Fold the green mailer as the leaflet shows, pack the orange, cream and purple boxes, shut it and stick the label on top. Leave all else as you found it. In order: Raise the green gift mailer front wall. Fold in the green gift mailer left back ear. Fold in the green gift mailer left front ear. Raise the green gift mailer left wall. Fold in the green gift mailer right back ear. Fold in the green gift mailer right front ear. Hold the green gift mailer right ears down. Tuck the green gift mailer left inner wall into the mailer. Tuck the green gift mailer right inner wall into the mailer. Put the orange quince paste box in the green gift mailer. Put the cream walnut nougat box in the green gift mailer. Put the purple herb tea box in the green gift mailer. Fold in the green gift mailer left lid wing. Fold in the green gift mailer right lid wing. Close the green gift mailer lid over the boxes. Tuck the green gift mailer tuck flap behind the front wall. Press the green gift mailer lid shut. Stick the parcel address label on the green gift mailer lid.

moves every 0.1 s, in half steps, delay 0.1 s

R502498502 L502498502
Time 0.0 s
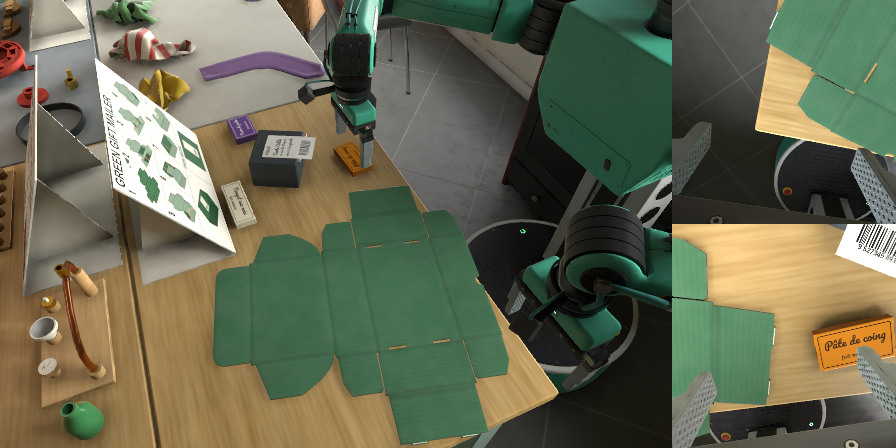C550 R503665445499600500460500592110e519623536 L565652325501600500459500591110e653609298

R502494502 L502494502
R502482502e498484498 L502480502e496484502
R502464500e498468496 L502464502e496468502
R502450502e498460496 L502450502e494458501
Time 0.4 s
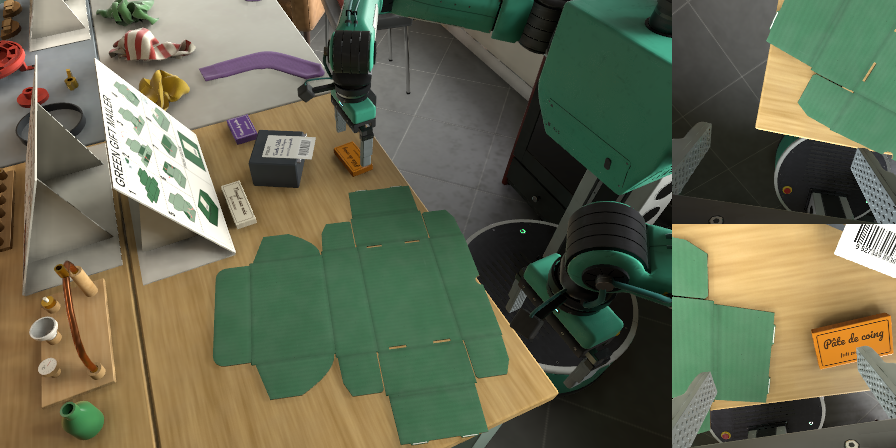C550 R503662445499600500460500592110e519622536 L565650325501600500459500591110e653608298

R502452502e498460496 L502450500e494458501
R500456502e498460496 L500456500e494460501
R502462502e498464496 L502462502e496462500
R502456500e498460496 L502456502e496458500
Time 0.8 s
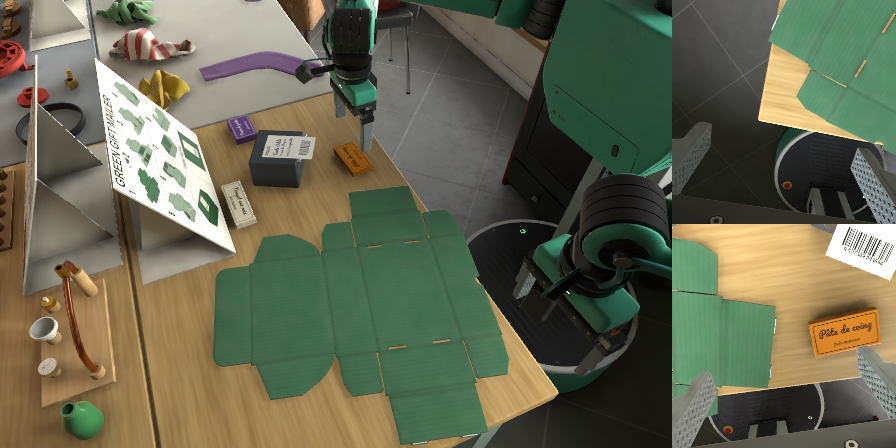C550 R503653445499600500460500592110e519613536 L565640325501600500459500591110e653599298

R502454502e498456498 L502452502e496456500
R502450502e498454498 L502452502e496454502
R502460502e498460498 L502460502e496458502
R502474502e498468498 L502472502e496464500
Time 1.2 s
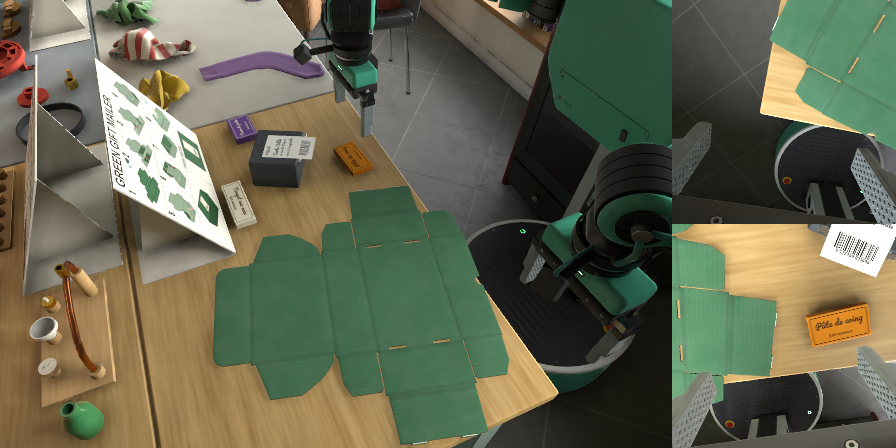C550 R503643445499600499460500592110e519604536 L565631325501600500459500591110e653590298

hold
hold
hold
R500494500
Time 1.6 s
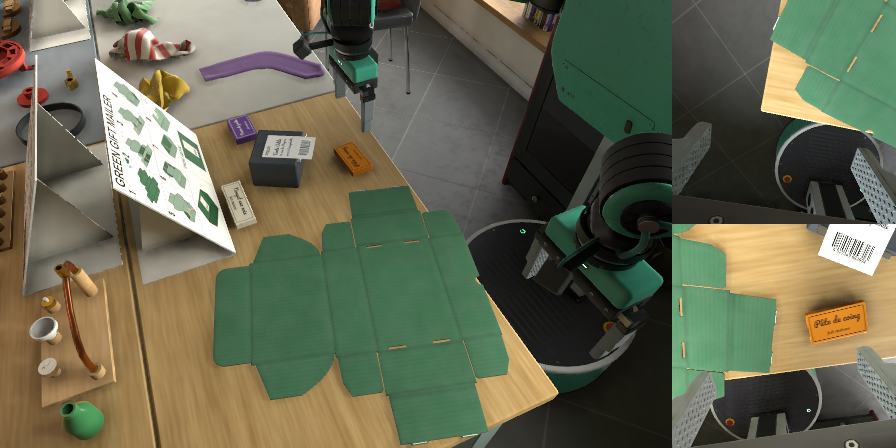C550 R503642445500600500460500592110e519599536 L565629325501600500459500591110e653585298

hold
B500501499
B501509495
B503521487
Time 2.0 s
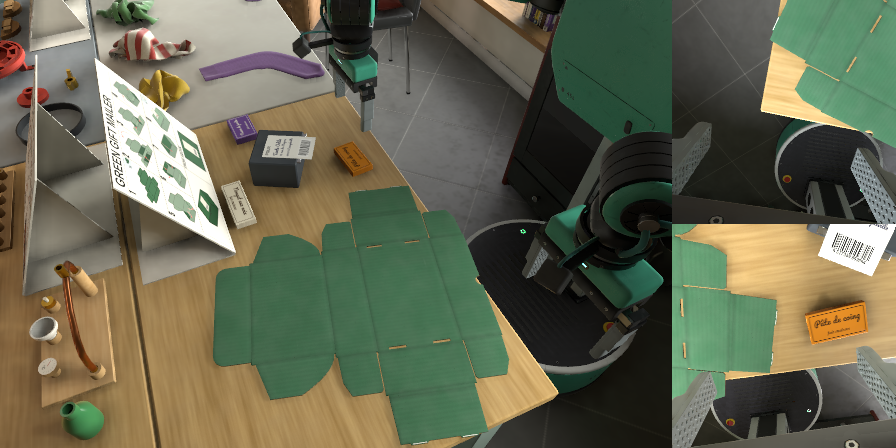C550 R503641445499600499460500592110e519599536 L565629325501600500459500591110e653585298

B506534478
B508545471
B509555466
B510561462
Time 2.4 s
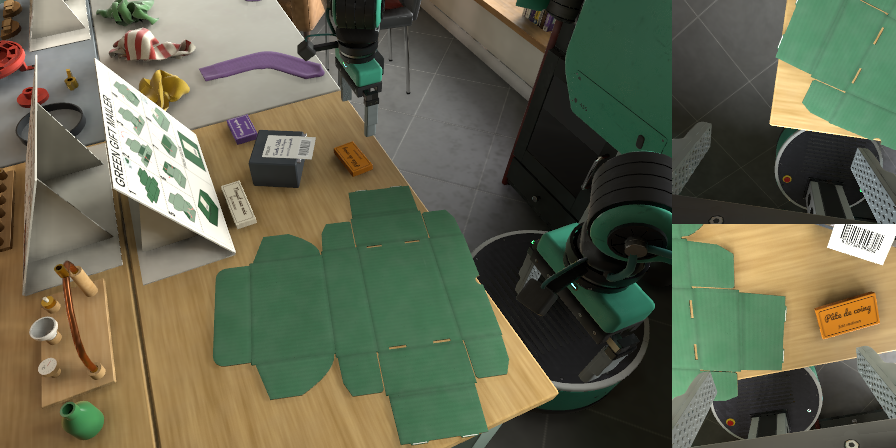C550 R506641441499600499466500594110e527599531 L559628316501600500466500594110e647585286

B511564459
B512564459
B511561462
B510555465
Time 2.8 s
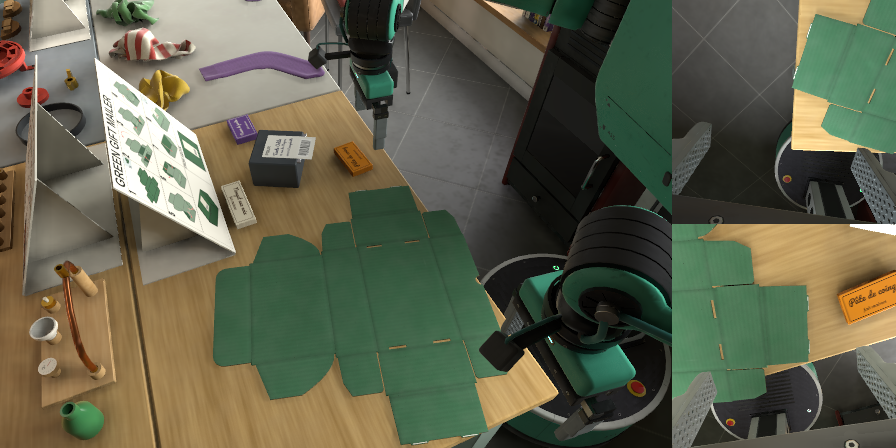C550 R511641432499600500478500597110e542599520 L550629302501600500477500597110e633585262

B507546471
B506537477
R503498506 B504524485
hold
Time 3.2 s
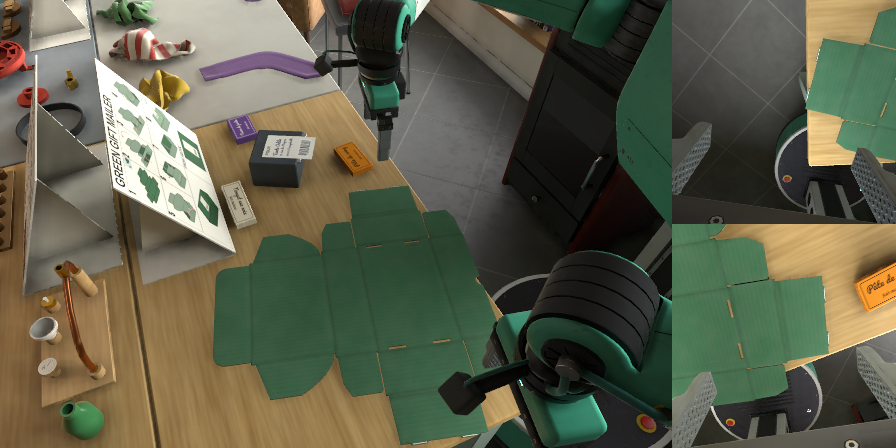C550 R513641425499600500485500599110e552599510 L542629292501600500485500599110e620585245

hold
hold
hold
hold
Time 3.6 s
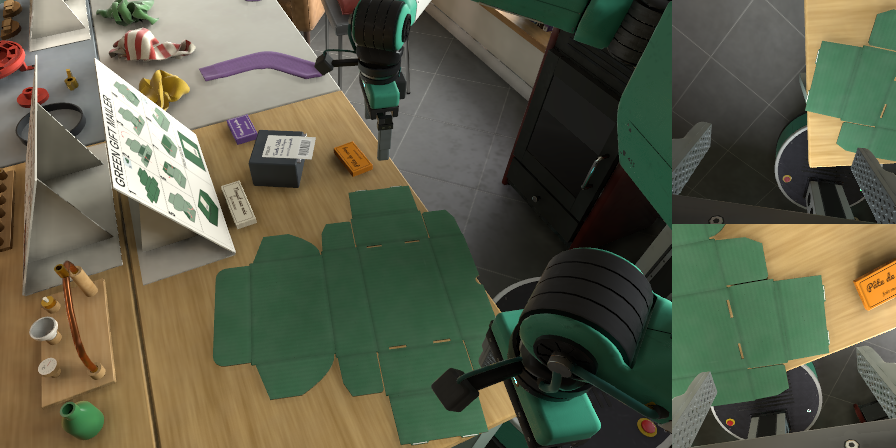C550 R513641426499600499486500599110e553599509 L541628293501600500485501599110e618585243

hold
L502498500
hold
hold
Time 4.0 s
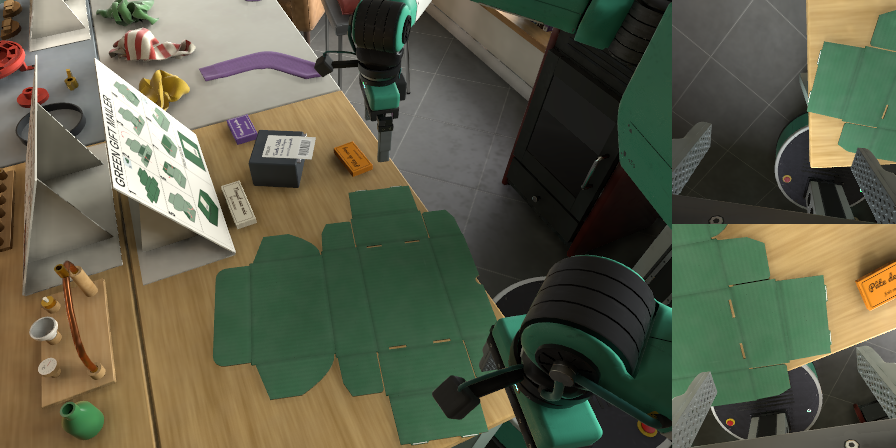C550 R513641425499600500486500599110e553599508 L541629292501600500485500599110e618585243

hold
hold
R511506495500490500486 L505504513498508502460
R520516486500480500500 L507512527496516504460
R531526477500466500500 L511520543491526505460
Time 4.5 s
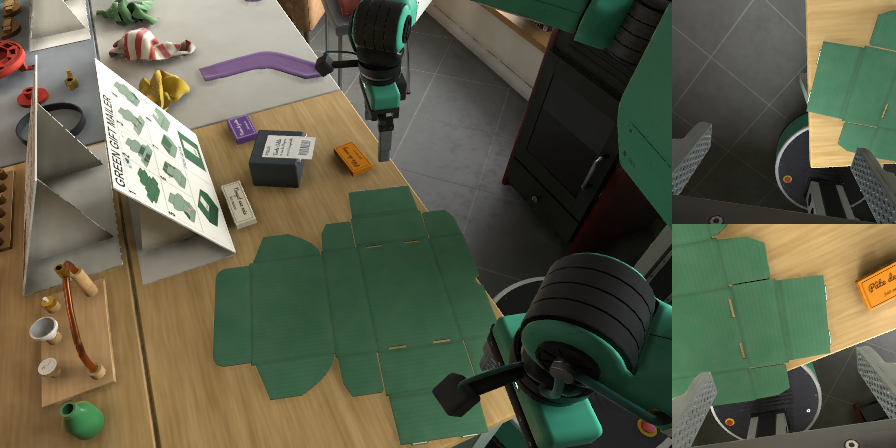C550 R514642425499600500483500599109e553600509 L541629293500600499487501599100e618585243

R539534470500456500500 L514526556489536507468
R550544461500444500500 L516534572487546511500
R559550454500434500500 L519542587487554513500e462498520
R564556451498430498500 L522548597484560514500e453494527
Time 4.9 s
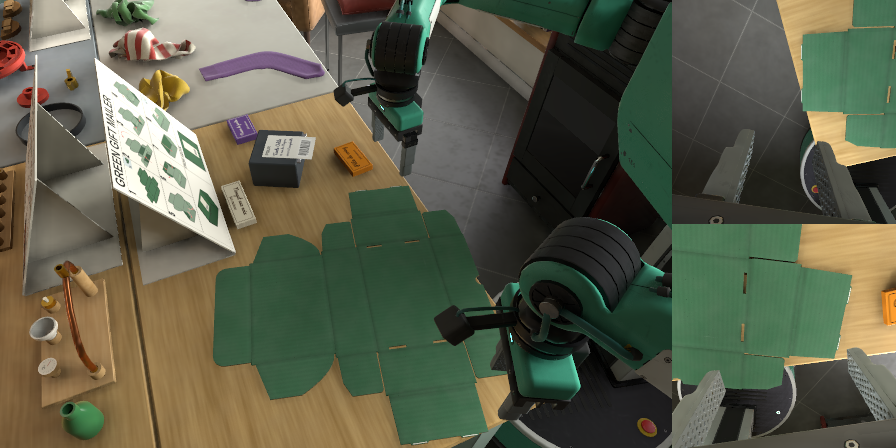C550 R521649418499600500454500589096e551603506 L543635304494600493512508599046e614586245

R566558449498426498500 L523550607482566514500e440494536
R564558451500426500500 L522550609482568514500e431500545
R566558449500426500500 L524552611480570514500e424500552
R564556449498428498500 L522552609482568514500e423500558
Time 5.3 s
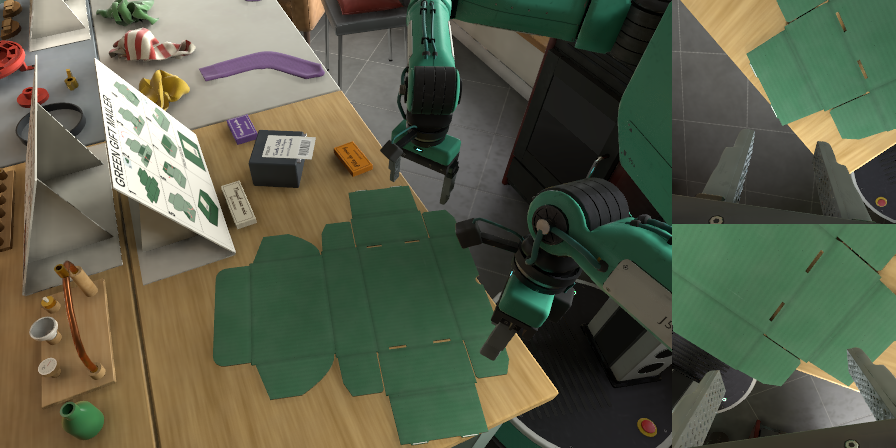C550 R535661408500600500415500553096e548610499 L548645326479597486554523581046e603584252

R564558451498428498500e483528454 L524552611482568514500
R557562456500434500500 L522552611482566514500
R548568463500446500500 L523550607484564514500
R533574475498464500500 L528558594487554513500
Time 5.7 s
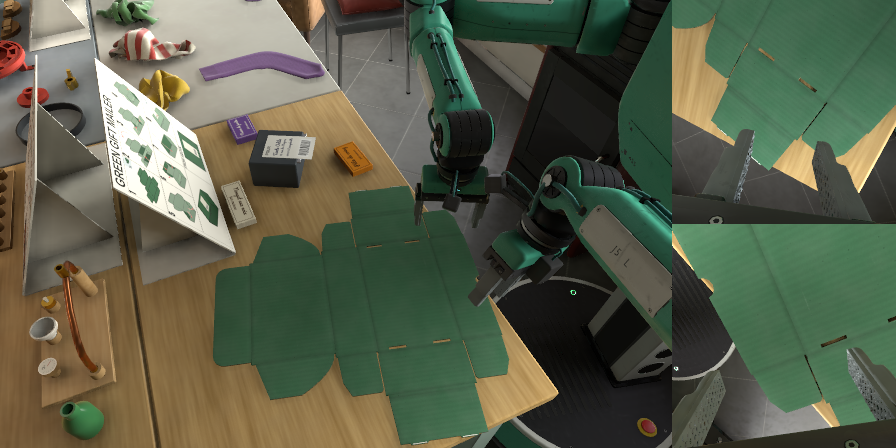C550 R547674397500600500400500504096e544615490 L552656348463592488582539542046e585584267

R517574488498482500500 L533564570489542509500
R506560497 L536568542493524505500
R504544500 L536566520
R502522500 L529552507
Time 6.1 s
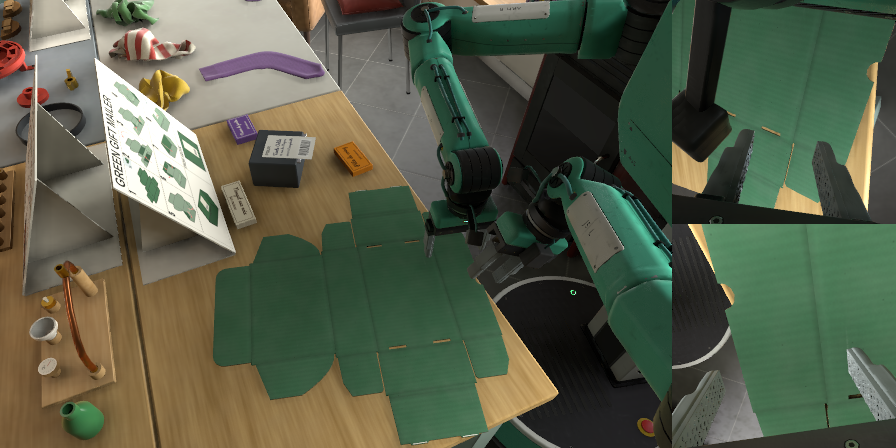C550 R551689394501600500401501487096e544624485 L558670364454588493588547512046e572591281

L522538502502500500500e493528511
Re496492496 L512518501
hold
hold
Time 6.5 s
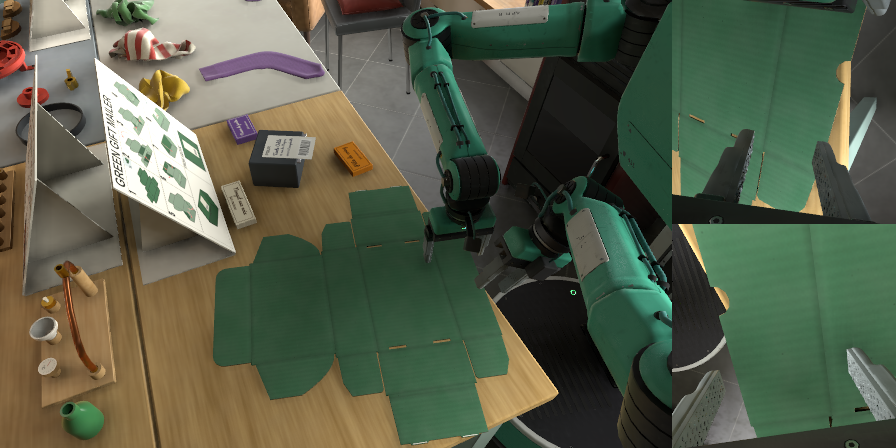C550 R551692394501600500401501487096e544626485 L562679365453588494588547512046e570597284

hold
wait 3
R502496500
hold
hold
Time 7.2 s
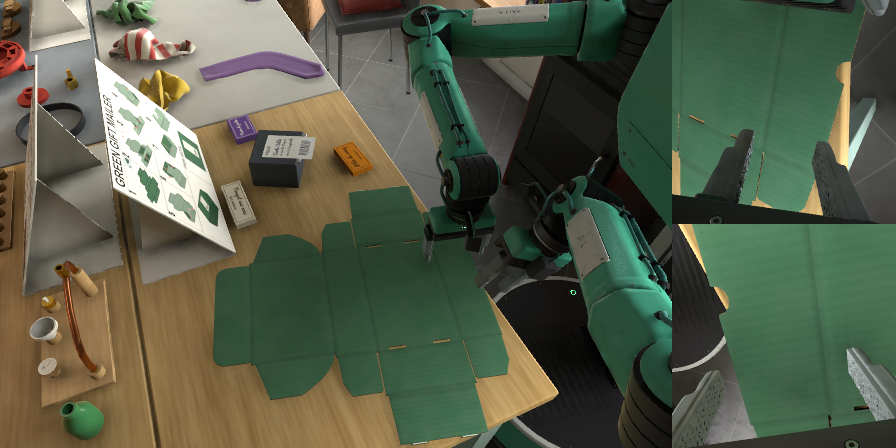C550 R551692394501600500401501487096e544625485 L562678365454588494588547512046e570597284

hold
R504500500
R506504501
R508508499 L504498500
R508510499
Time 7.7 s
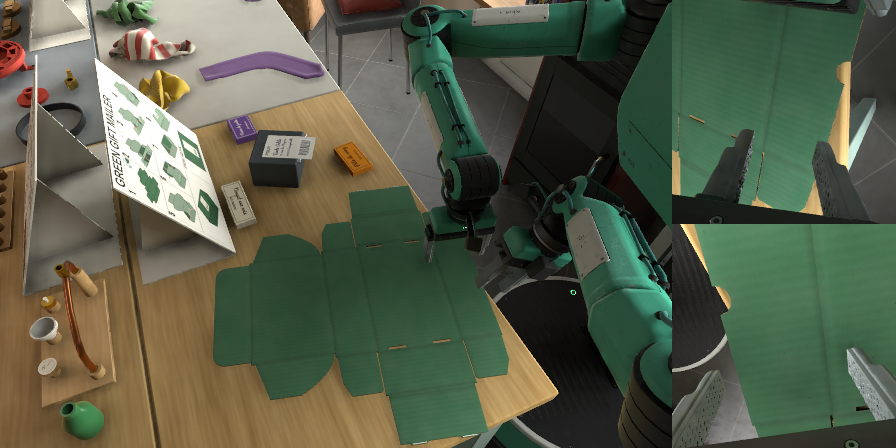C550 R552693394501600500401501487096e544625485 L562678365453588494588547512046e570597284

R508508499 L502498500
R508508501
R506508501
R504510500
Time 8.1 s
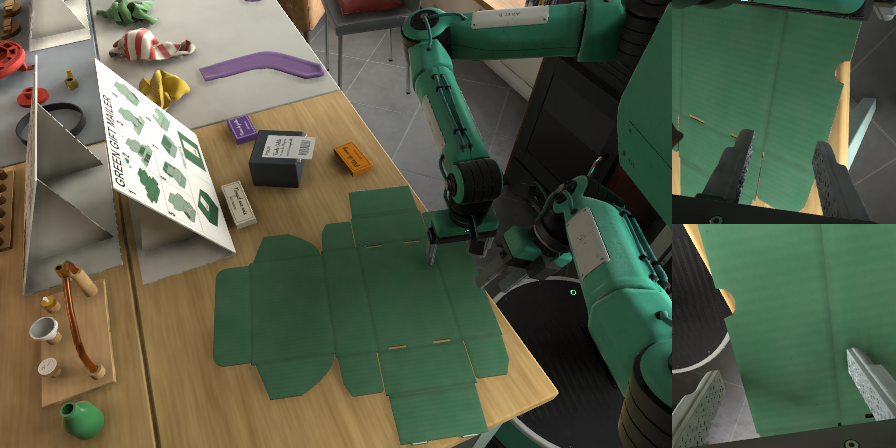C550 R553695394501600500401500487096e544626485 L562678365453588494588547512046e570597284

R502498500
hold
hold
hold
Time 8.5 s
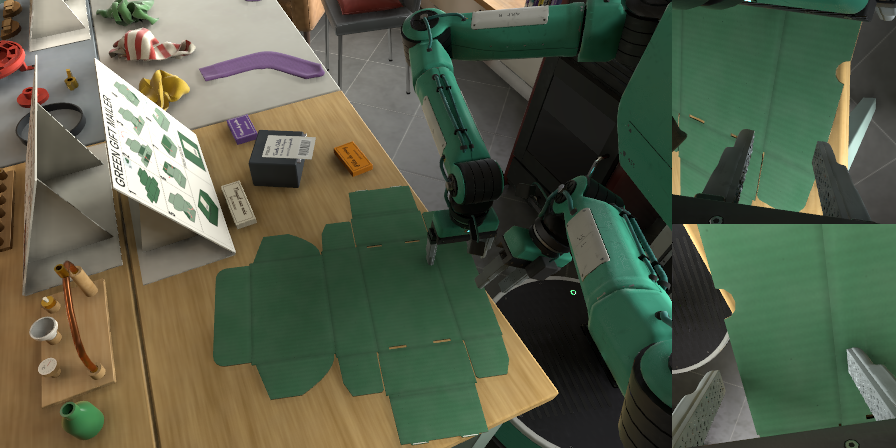C550 R553695394500600500401500487096e544627485 L562678365454588494588547512046e570597284

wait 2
R502512498
R504524498502500500500
R504524498
hold
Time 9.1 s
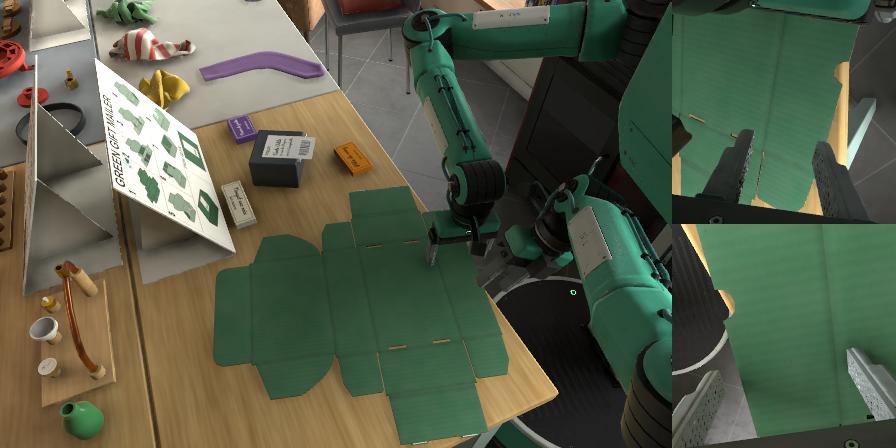C550 R553695393498600500401498487096e544627484 L563678365453588494587547512046e570597284

R504522500
R504522500501500492500
R504522500501500490495
R502522500
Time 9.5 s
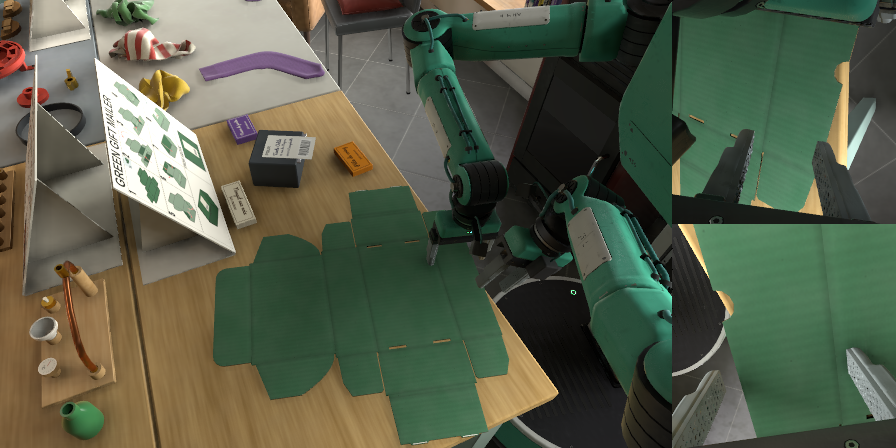C550 R553695393496600500401496488095e544627484 L563678365453588494588547512046e570597284

R500522500
R502522500501498490495
hold
R506522501503498490495
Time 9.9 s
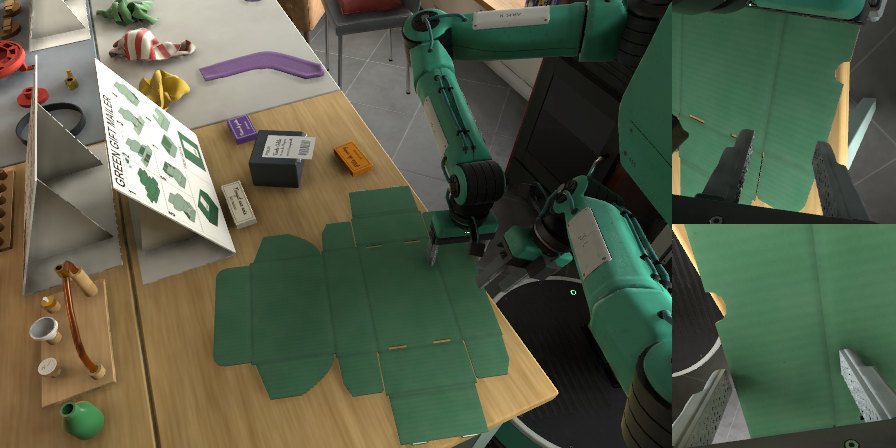C550 R552695393497600499401497488085e544627484 L562678365453588494588547512046e570597284

hold
R508520501501498486495
R508518501502498482500
R508514501503498474500
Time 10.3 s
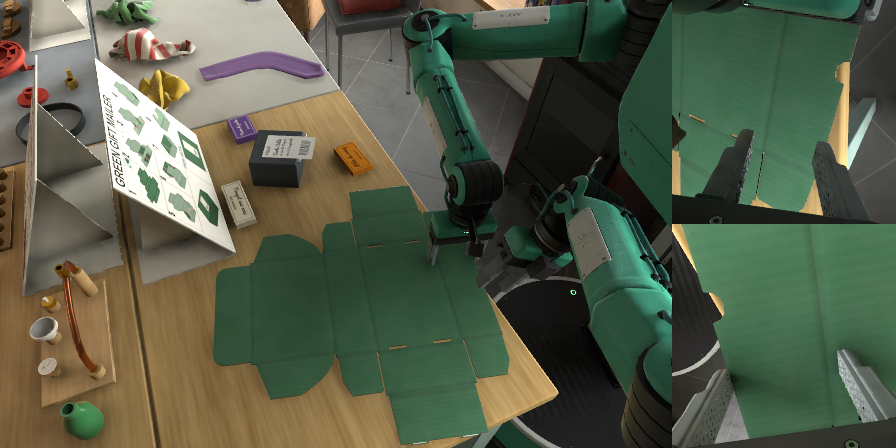C550 R552695393498600500401498488082e544627484 L562678365453588494588547512046e570597284

R508512501505500468500 L500500500500500502500
R506508501506500464500 L502504498499500510500
R504506500504500460500 L506510499498500518500
R504504498504500458500 L506514499495500526500
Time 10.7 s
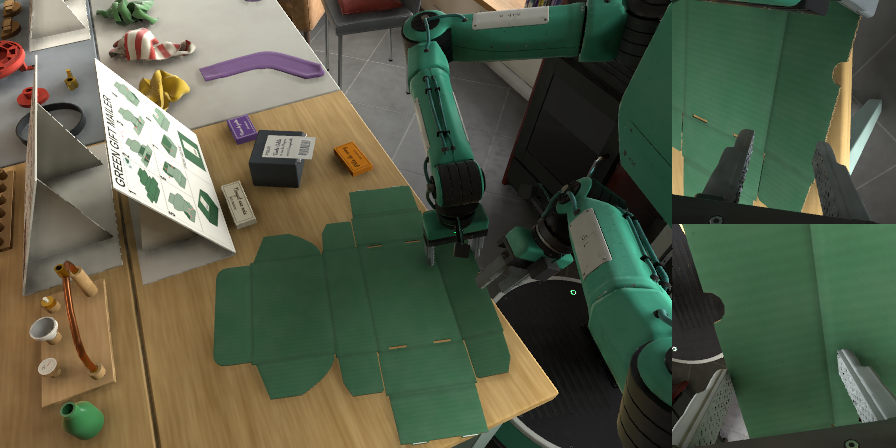C550 R552693393515599502402515488081e544627484 L563679365449586494585551511046e569598284

R504504498504500458505 L506514499495500530500
R502506500504500464500 L502514498497500528500
R504508500503500470500 L498518498497500524500
R504510500503500476505 L486522497498500516500
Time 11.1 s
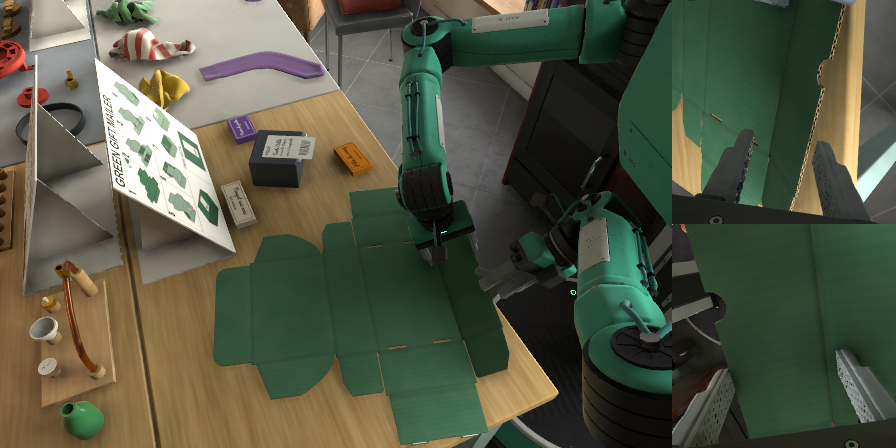C550 R551691393536593505408537488080e544629482 L563682365434574492574567510046e566604291

R506512501502500482500 L476524497499500508500
R506514501501500488505 L472524495e502504498
L478520496
R506516501501500492505 L486510499
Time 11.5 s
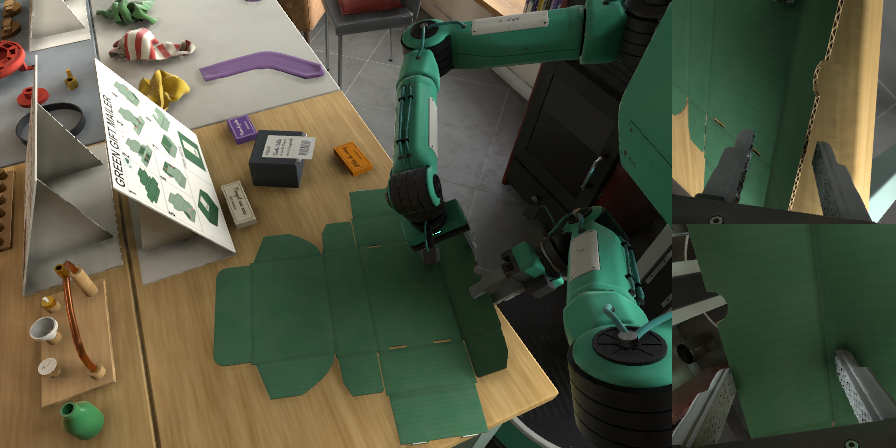C550 R550690393543590505411543489078e544630481 L559687364430570491570571509046e565608293

L496504498
R506516501503500494505
hold
L500500500
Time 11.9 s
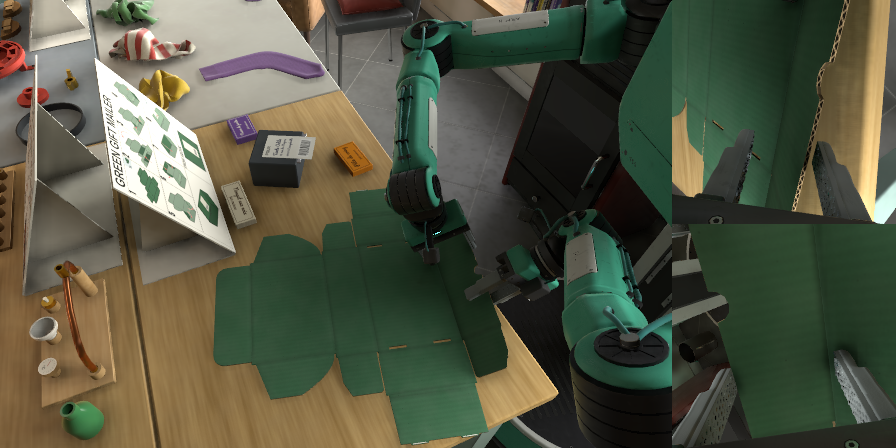C550 R551690393543590506411544488076e544630480 L557688364430571491570571509046e565608292

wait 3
L500500500
hold
hold
L496496500500500500460
L492492499500500500460
L494494497500500500464
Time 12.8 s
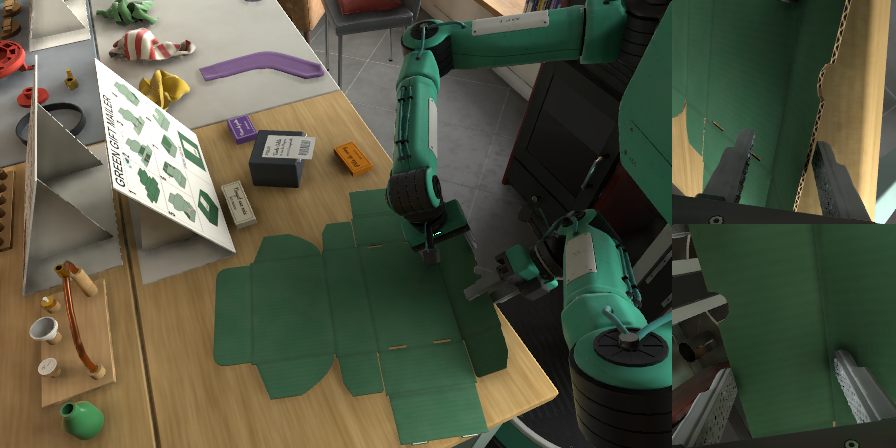C550 R551690393544590506411544488076e544630480 L557688364430571491570571509036e565607292

L496492500
hold
hold
hold
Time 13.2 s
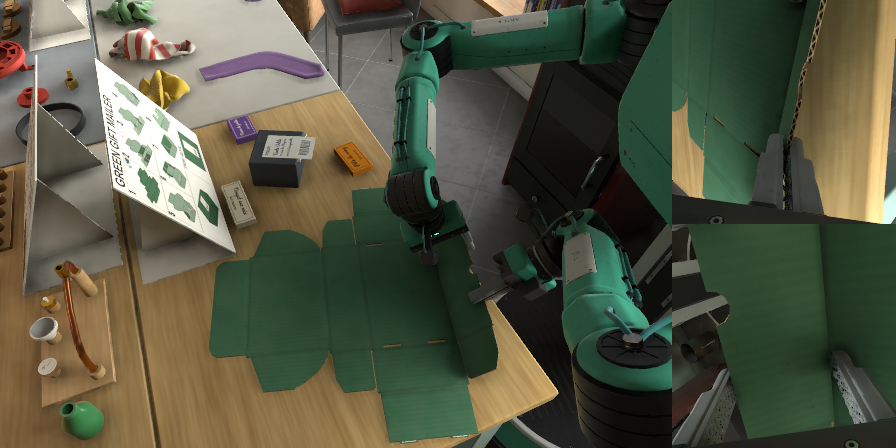C550 R550690393544590506411544489072e543630480 L556687363430570491570571508003e565606292

hold
L498496502503498488500
L494492499505498476500
L488490499506498466500
